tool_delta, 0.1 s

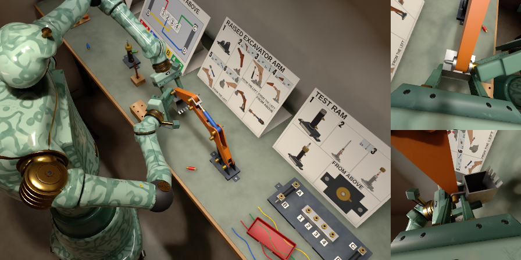R -97 1098 875, 37 13 92, 16 96 -20, 24. L -80 1146 900, 36 81 -46, -79 0 -61, 56. Base. Camera 1267, 0 84 54, 100 0 0

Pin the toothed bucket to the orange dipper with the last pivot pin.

R493500488500500500501 L500500499500500500490 B500500500
